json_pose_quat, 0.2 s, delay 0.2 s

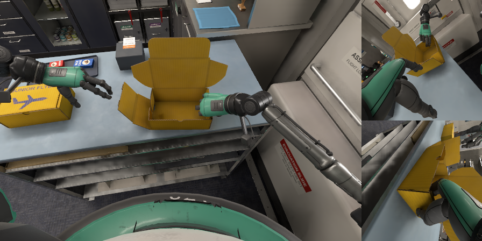R 465 -69 34, 59 1 -81, -8 100 -4, 4, tips 13 36 123, 23 55 124, 5 55 123, -10 43 54, -22 42 51. L 417 314 125, 7 -27 -96, -23 93 -28, 96, tips 15 12 123, 24 -102 125, 6 -106 125, -10 -40 66, -21 -39 60. Base. Head 4 56. Camera 78 5 557, 54 4 -84, 7 -100 0
{"right": {"position": [0.465, -0.069, 0.034], "rotation": [0.308, -0.042, 0.950, -0.006], "gripper": 0.004, "thumb": [0.013, 0.036, 0.123], "index": [0.023, 0.055, 0.124], "middle": [0.005, 0.055, 0.123], "ring": [-0.010, 0.043, 0.054], "little": [-0.022, 0.042, 0.051]}, "left": {"position": [0.417, 0.314, 0.125], "rotation": [0.021, -0.119, 0.983, -0.138], "gripper": 0.096, "thumb": [0.015, 0.012, 0.123], "index": [0.024, -0.102, 0.125], "middle": [0.006, -0.106, 0.125], "ring": [-0.010, -0.040, 0.066], "little": [-0.021, -0.039, 0.060]}, "base": [0.000, 0.000, 0.000], "head": [0.067, 0.977]}

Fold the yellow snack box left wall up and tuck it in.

{"right": {"position": [0.463, -0.070, 0.013], "rotation": [0.298, -0.045, 0.953, -0.006], "gripper": 0.000, "thumb": [0.018, 0.063, 0.111], "index": [0.021, 0.046, 0.120], "middle": [0.005, 0.047, 0.119], "ring": [-0.010, 0.043, 0.056]}, "left": {"position": [0.429, 0.262, 0.095], "rotation": [0.025, -0.098, 0.971, -0.215], "gripper": 0.078, "thumb": [0.015, 0.001, 0.125], "index": [0.024, -0.091, 0.126], "middle": [0.006, -0.093, 0.125], "ring": [-0.010, -0.041, 0.067]}}
